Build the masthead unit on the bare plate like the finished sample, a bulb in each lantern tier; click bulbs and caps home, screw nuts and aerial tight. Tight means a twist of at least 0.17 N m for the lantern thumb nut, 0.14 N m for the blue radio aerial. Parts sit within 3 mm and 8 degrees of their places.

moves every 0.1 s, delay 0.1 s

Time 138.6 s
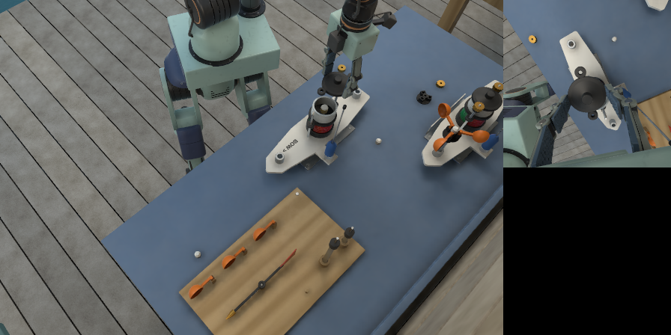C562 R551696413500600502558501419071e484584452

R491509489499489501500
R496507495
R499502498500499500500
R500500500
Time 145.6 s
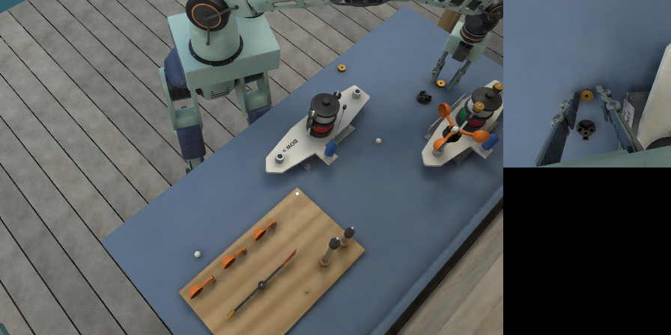C562 R646744455500600501585500447037e561648445

hold
hold
hold
hold
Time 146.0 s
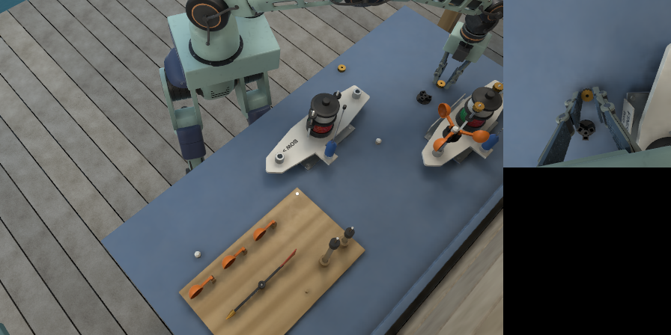C562 R646744455500600501585500447024e561648445

hold
hold
R499492499500499500500
R498481499500498500500
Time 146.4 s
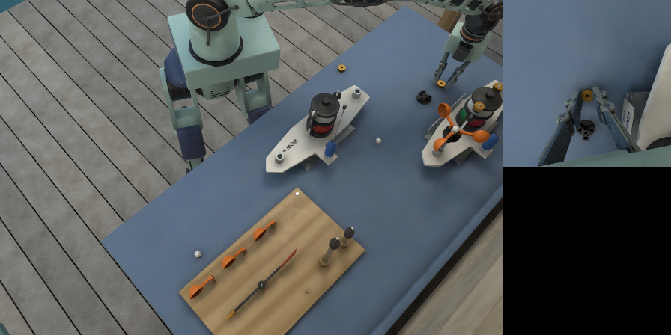C562 R646744455500600501585500447023e561648445

R494469497500496500500
R488462495500495500500
R480458491500494500500
R473458488500494501500e476460483
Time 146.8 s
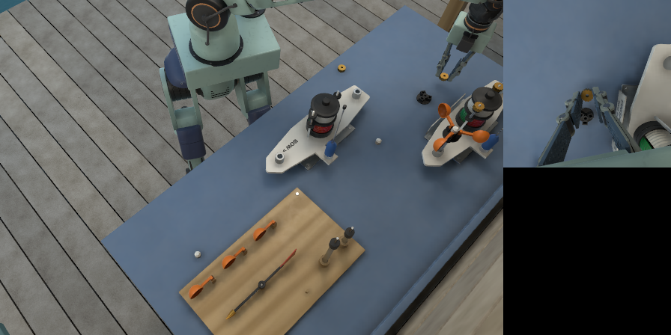C562 R643732454501600501587500452023e558638443

R467461486500494501500e472460481
R463466483500493501500
R459472481500493501500
R456476481500493502500
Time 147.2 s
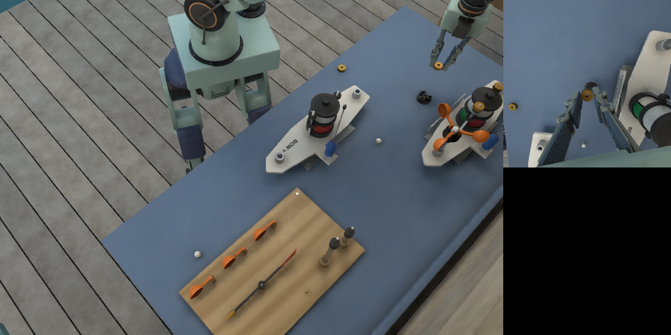C562 R629714448501600501592499461023e544619435

R454479480500493502500
R453481479500494501500
R453484479500494501500
R452486479500493502500
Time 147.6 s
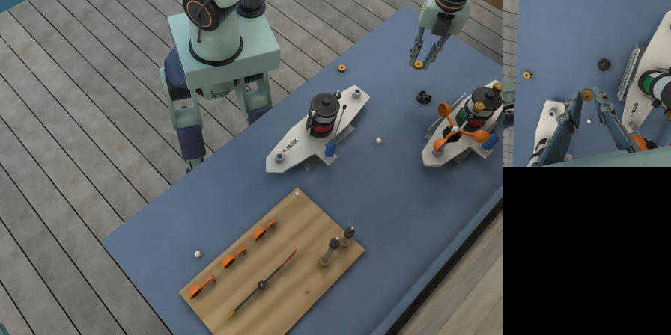C562 R607704438501600501596499471023e521600430

R453488479500493502500
R452489479500493501500
R451489478500493501500
R452490479501494501500
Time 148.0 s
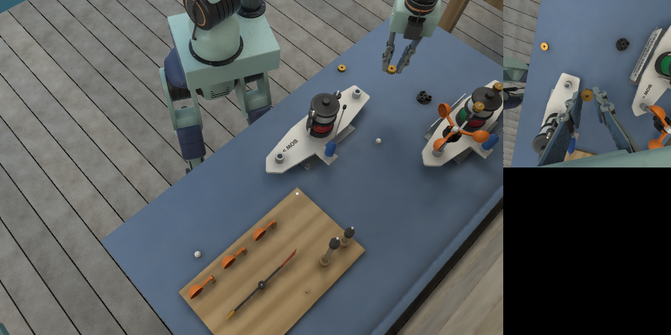C562 R586698429501600500598499481023e502590434

R452492479501494502500
R452494478500493502500
R458498481500494501500
R465502485500495501500
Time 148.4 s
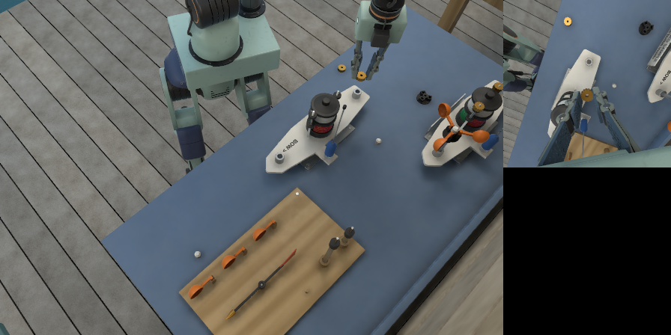C562 R565695420501600501600499491023e488585445

R476507490500496501500
R487509494
R494507497500499501500
hold
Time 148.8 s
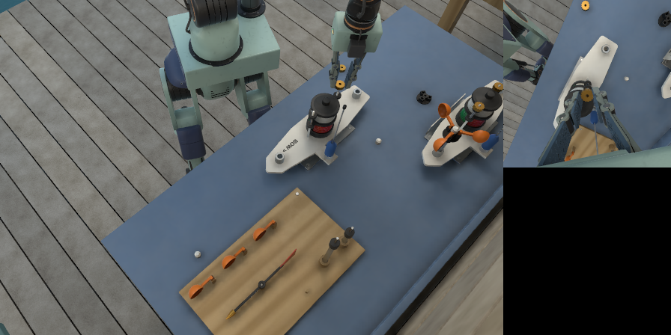C562 R556697416500600501600500496023e486584448

hold
hold
R502503500500500499500
R504506500
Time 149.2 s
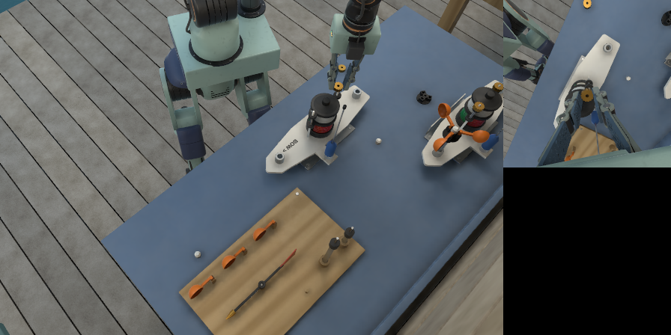C562 R556698416500600501600500496023e486584447

R503506500500500499500
R501506500
R500505501
R500505500
